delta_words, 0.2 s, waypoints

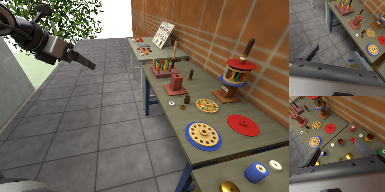R 475 165 76, 25 71 66, 94 0 -34, 110. L -225 165 417, 34 71 62, 88 0 -48, 110. Base. Head 29 37. Camera 1216, 0 60 80, 100 0 0

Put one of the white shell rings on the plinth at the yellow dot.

R near 1 L left 1 away 1 tipaway 0 B500500402
